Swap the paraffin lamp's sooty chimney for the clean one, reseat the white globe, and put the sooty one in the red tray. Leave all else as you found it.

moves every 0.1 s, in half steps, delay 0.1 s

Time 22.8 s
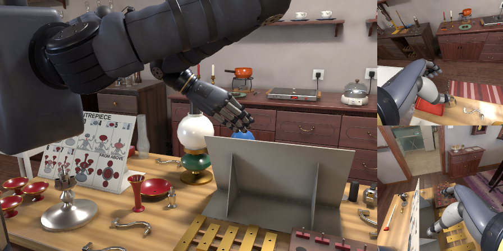C517 R527551441552575541562500422096t515488623i521606624m504606625r487607622l472604602e536485395 L437521587541591506512501401063t515492625i521414626m504414625r488413622l472410609e354513538

hold
hold
hold
hold
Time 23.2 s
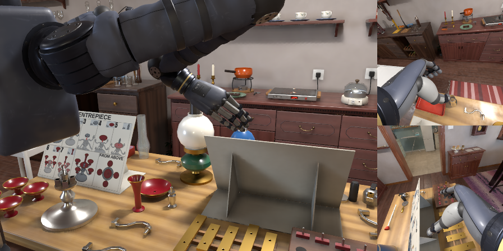C517 R528552444551576540563499422096t515488623i521606624m504606625r487607622l472604602e536485396 L438523589540591505512500401063t515492625i521414626m504414625r488413622l472410609e354513537

hold
hold
R504500518497494500500 L505508504
R504498535492486501500 L510510503
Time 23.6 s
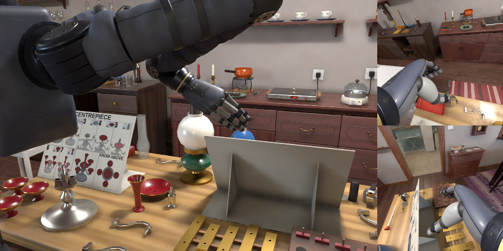C517 R527551443551576541564499423096t515488623i521606624m504606625r487607622l472604602e536485396 L437522587541591505512500401063t515492625i521414626m504414625r488413622l472410609e354513537

R497492548489478502500 L511508498499502502500
R490486555486472502500 L506504495
R489482559486468502500 L504506491500502500500
R491482563486466502500 L505508489500504500500
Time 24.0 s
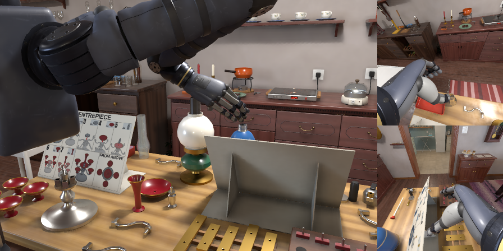C517 R525548454542580543578493437096t515488623i521606624m504606625r487607622l472604602e534481401 L438523585540591505511500401063t515492625i521414626m504414625r488413622l472410609e354514537

R492484566484466501500 L510508490
R493486567483468503500 L511508488500504500500
R494484565485468504500 L511510485500504500500
R490484565485466504500 L509510484498504499500
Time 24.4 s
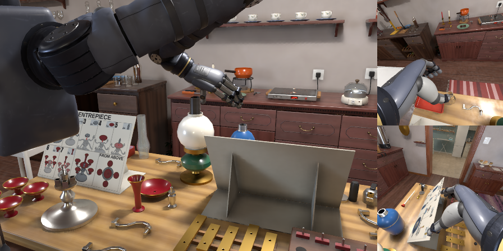C517 R523544468530586542591488459096t515488623i521606624m504606625r487607622l472604602e531477405 L439525582540591504508501400063t515492625i521414626m504414625r488413622l472410609e353515537

R490484565486466502500 L511510481498504499500
R491486567484466501500t500501500r500499500l500499500e484468505 L513512479499504502500
R491488570484468501500t500505502i500497501m500498500 L514512481499506502500
R491490573486468502500t500502501i500498501r500498500l500499501 L513512482500506500500
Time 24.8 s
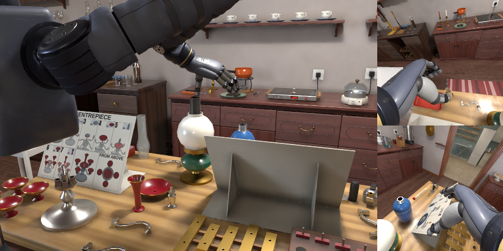C517 R520541481519591537598485485096t515489623i521605624m504606625r487606622l472603603e528473409 L441527577540592502505500400063t515492625i521414626m504414625r488413622l472410609e353516537

R490492575486466502500m500498500l500498502 L513512482500506500500
R490492575486466502500t500501500i500499500m500497500r500498500l500498501 L513512479
R489492576486468502500i500499500m500498500r500498500 L513512479497504500500
R488494578484468501500t500502500i500498500m500497500r500497500l500499500 L511512481499506502500
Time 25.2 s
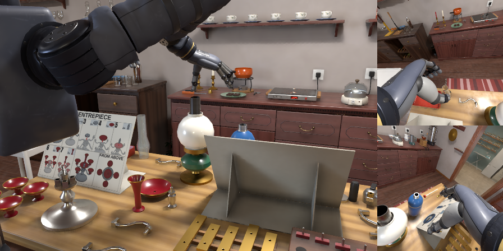C517 R517538496510595531599487510094t515492624i521600626m504603625r488603622l473599605e526473416 L443529572540592501502500400063t515492625i521414626m504414625r488413622l472410609e353517537

R487498579483466503500t500506501i500501499m500499500 L512510484
R488500581486466502500t500503500m500497500r500497500l499501500 L511510485500504500500
R490500582486468502500i500503498m500497500r500497500 L512510487498504499500
R488500581484468501500t500502500m500495500r500495500l499500500 L511508488498504499500
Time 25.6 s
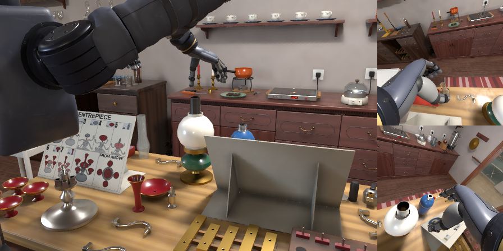C517 R514538512502598520593491536087t515496624i521596627m504600625r488600622l472598606e522475425 L445531567540592500498500400063t515492625i521414626m504414625r488413622l472410609e353518537

R487500582484466501500 L510508490
R487506582486466502500t500503500m500496500r500496500l500498501 L507508490500502500500
R489522576487470501500r500498500 L508506493
R493542564490476500500t500503500i500506498m500499500 L506506495499502502500
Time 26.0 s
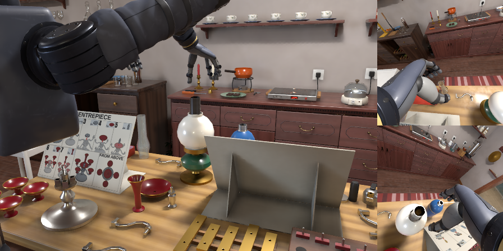C517 R510539528498600509582497558082t515499624i521595627m504595625r488595622l472597606e517480437 L446532565540592499497500400063t515492625i521414626m504414625r488413622l472410609e354518537

R498550540494486501500t500514501i501500500m500496500 L507506498
R501544518t499500500i500504498m500499500 L506504499500502500500
R502528507t500497500
Ri500505498
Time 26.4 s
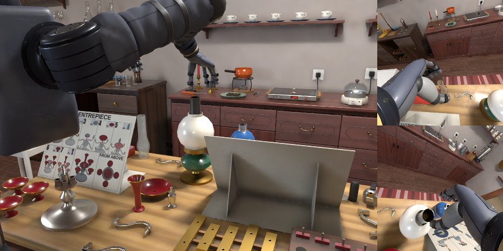C517 R510547533497600507578498563077t515502625i521595627m504593625r488595622l472596606e515485441 L447532564539592499496500400063t515492625i521414626m504414625r488413622l472410609e354519537

Rm500501500 L503502502
hold
Ri500505498
Rt500511501i500503499m500497500
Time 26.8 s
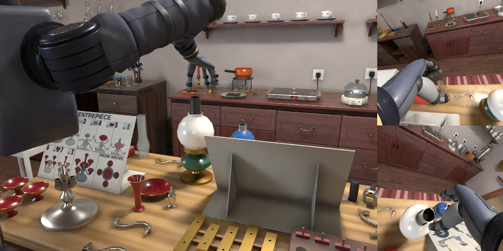C517 R509547533497600507578498563080t515499625i521595627m504594625r488595622l472596606e515485441 L447532563539592499496500400063t515492625i521414626m504414625r488413622l472410609e354519537

R505504506t501524500i500496501m500493500 L505502504
R506504509t501533498i500490502m500491500 L505504506
R506506509t500490499i501506498m500503500 L507504508
L505504506
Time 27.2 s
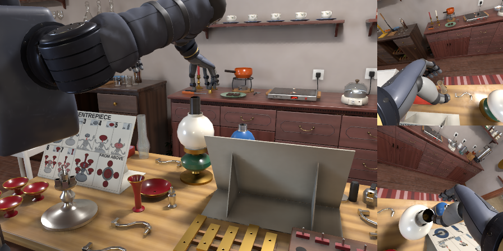C517 R510547533497600507578498563050t516523625i521589628m504588625r488595622l472596606e515486441 L447532564539592499496500400063t515492625i521414626m504414625r488413622l472410609e354519537

R502504507i500508497
Ri500500499
Ri500497499l500499500
R489506505t500504500i500499500m500499500e500466483
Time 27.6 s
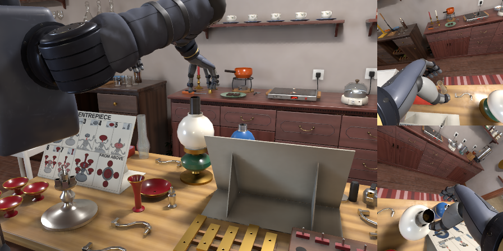C517 R510548533497600507578498563080t515500625i521595626m504594625r488595622l472596607e515486441 L447532564539592499496500400063t515492625i521414626m504414625r488413622l472410609e354519537

R473514503t500510501i500498501m500497500r500498500l500499501
R473532503t499500500i500499500m500499500
R485552504t500505500i500494500m500498500r500497500l500498501
R496566505t500496499i500498499
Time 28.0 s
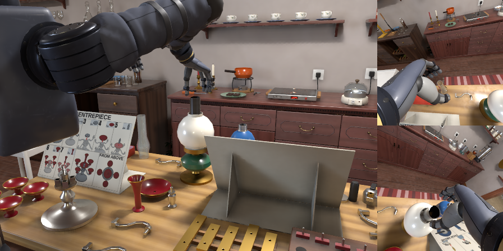C517 R505554533497600507578498563073t515504625i521593626m504592625r488593622l472594607e514487443 L447532564540592499496500400063t515492625i521414626m504414625r488413622l472410609e354519537

R504568505t500500499i500501500r500498500l500498501
R504566505t500497500i500499500m500499500
R501560506t500499500e516524492
R501550506i500498500e516524492
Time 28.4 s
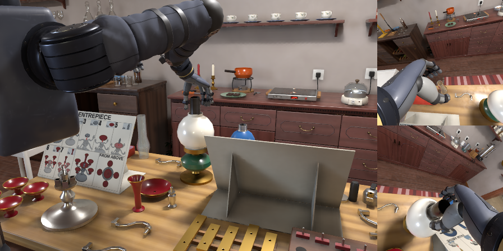C517 R505567533497600507578498563073t515503625i521591626m504591625r488591622l472593608e514495445 L447532564539592499496500400063t515492625i521414626m504414625r488413622l472410609e354519537

R504538505
R502524507
hold
hold
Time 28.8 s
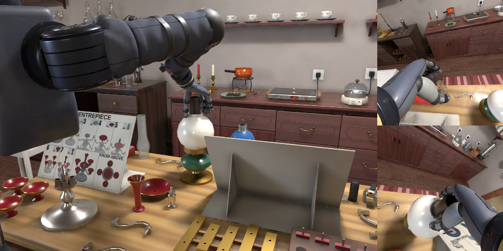C517 R505572533497600507578498563072t515503625i521591626m504591625r488591622l472593608e515499446 L447532564539592499496500400063t515492625i521414626m504414625r488413622l472410609e354519537

Rt500501500i500499500m500498500r500498500l500498501
Rt500509500i500491500m500490500r500490500l500490501
Rt500511500i500489500m500488500r500488500l501488501
Rt500511500i500489500m500488500r500488500l500488500
Rt500498500m500495500r500495500l500496500
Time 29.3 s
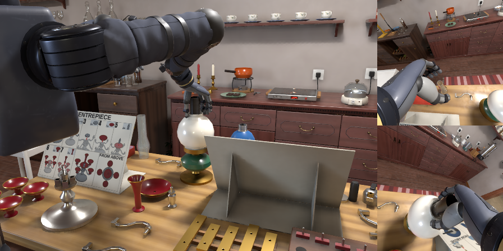C517 R505572533497600507578498563055t515511625i521581626m504581625r488581622l473581609e515499446 L447532564539592499496500400063t515492625i521414626m504414625r488413622l472410609e354519537

Ri500495500m499500500r500495500l500496500
Rt500502500i500499500m500499500r500496500l500497500
R502504504t501514499i500494499m500497499
Rt501524497i500490498m501494499
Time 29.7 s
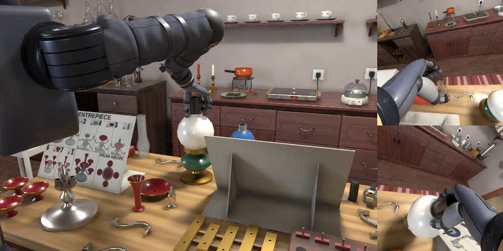C517 R505572533497600507578498563054t515509625i521578626m504579625r488575622l472576609e515499446 L447532564539592499496500400063t515492625i521414626m504414625r488413622l472410609e354519537

Rt501526495i500487497m500493498
Ri499486497m500492498
Rt502526495i499483497m500489498r500496500l500497500
hold
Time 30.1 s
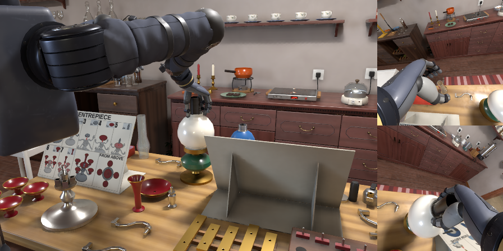C517 R505572532497600507578498563050t515513624i521577625m504579625r488574622l472575609e515499445 L447532564539592499496500400063t515492625i521414626m504414625r488413622l472410609e354519537

Rm501488498
hold
hold
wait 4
R501486506
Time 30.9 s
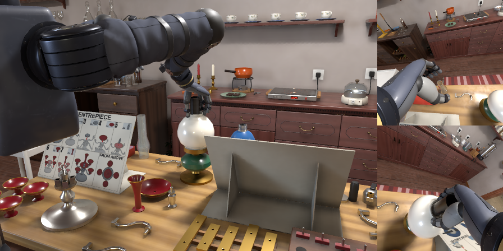C517 R505572533497600507578498563049t515513624i521577625m504578626r488570622l472573609e515499445 L447532564539592499496500400063t515492625i521414626m504414625r488413622l472410609e354519537

R501466506
R501446506
R499432504
R501412506
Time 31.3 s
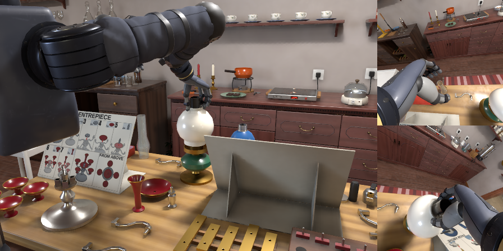C517 R505561533497600507578498563049t515513624i521577625m504578626r488570622l472573609e515493444 L447532564539592499496500400063t515492625i521414626m504414625r488413622l472410609e354519537

R501400506
R504392505
R504390505497498500500
R501390506
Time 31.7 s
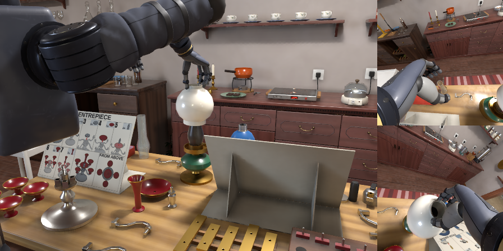C517 R505539533497600506578498563049t515513624i521577625m504578626r488570622l472573609e514483441 L447532564539592499496500400063t515492625i521414626m504414625r488413622l472410609e354519537

R501392506 L506502502
R503392502 L522506494498502499500
R509398494 L540512482498506499500e506492502
R529432464 L565518468498508499500e529494504
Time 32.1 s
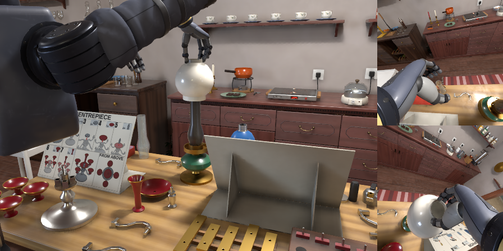C517 R505516532497600506577499563049t516513624i521577625m504578626r488570622l472573609e511474439 L451534562540592497494500400063t515492625i521414626m504414625r488413622l472410609e357519537

R549468432 L585520458500510497500e546498504
R564494413e559468385 L597524452501512498500
R564504408e556478380 L600524451501512498500
R560508410e551488379 L598524450500512497500
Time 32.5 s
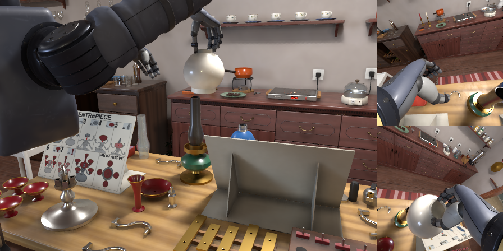C517 R517512514497600506577498563049t516513624i521577625m504578626r488570622l472573609e522471421 L470538552540591494486500401063t515492625i521414626m504414625r488413622l472410609e372521538

R556508412e544496379 L594524452500510497500
R556506412e538502377 L593526454498510499500
R558506414e532510378 L593524454500512497500
R560506415e526514380 L593524454500512497500
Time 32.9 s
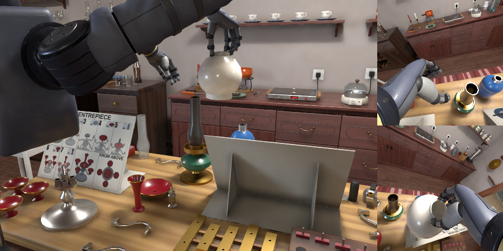C517 R529513494497600506577498563049t516513624i521577625m504578626r488570622l472573609e531474400 L490543541541591490477500403063t515492625i521414626m504414625r488413622l472410609e389523535

R555506421e516516386 L586524456500510497500
R542504439 L569518466500508497500
R527502460 L547512480
R512500484 L522508494500502500500
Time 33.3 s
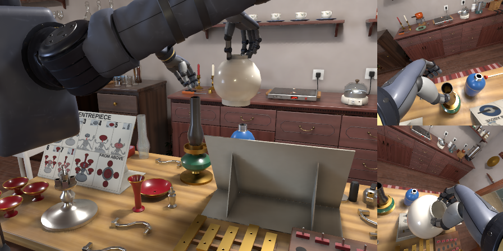C517 R538514480497600506577499563049t516513624i521577625m504578626r488570622l472573609e534478386 L505546533542590488472500404063t515492625i521414626m504414625r488413622l472410609e402524530

L506506502
Rt500527495m500489497
hold
hold
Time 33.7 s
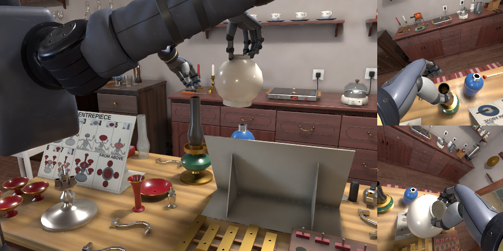C517 R538514479497600506577499563049t515513624i521577625m504578626r488570622l472573609e534478385 L505546533541590488471500404063t515492625i521414626m504414625r488413622l472410609e402524530

Rr500496499
R503498502
L503502502
R502498504t502527495r500499500
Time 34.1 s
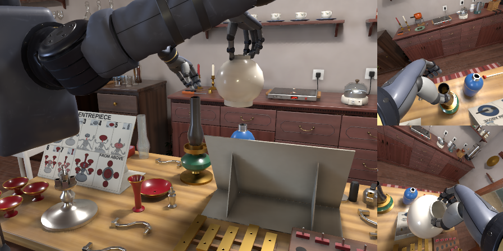C517 R539514479497600506577499563049t515513624i521576625m504577626r487569621l472573609e534478385 L505546532541590488471500404063t515492625i521414626m504414625r488413622l472410609e402524530

hold
hold
L504524501t500499500m500501500r500502500l500503500
L506548499t500495500i500503500m500502500r500505500l500505500
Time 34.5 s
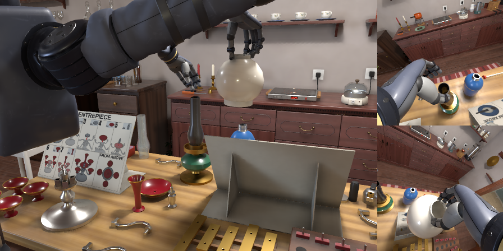C517 R539514479497600506577499563049t515513624i521576625m504577626r487570622l472573609e534478385 L505548532541590488471500404063t515492625i521414626m504414625r488413622l472411609e402525530

L506560502t500497500i500504500m500505500
L506560502t500497500i500504500l500502500
L506552502t500498500i500501500m500501500
L504536501t500493499i500503500m500501500
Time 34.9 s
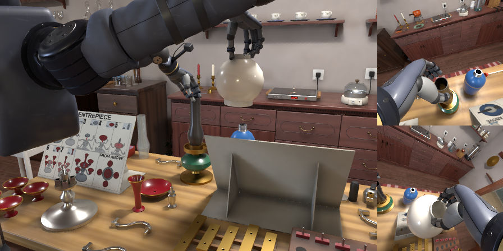C517 R539514479497600506577499563049t515513624i521576625m504577626r487570622l472573609e534478385 L506560532541590488471500404055t515488625i521418626m504418625r488418622l472416609e402531528

L503518502t500499500i500501500
Lt500501500
hold
Lt500496500i500504500m500504500r500504500l500503500
Lt500489500i500512500m500512500r500512500l500511500
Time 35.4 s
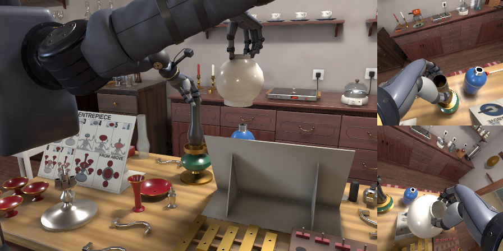C517 R539514479497600506577499563049t515513624i521576625m504577626r487570622l472573609e534478385 L505561532541590488471500404053t515487625i521419626m504419625r488418622l472416609e401532528

Lt500489500i500512500m500512500r500512500l500511500
Lt500499500i500501500m500501500r500507500l500507500
Lt500495499i500501499m500500499r500504500l500505500
Lt501490498i500503499m500501499
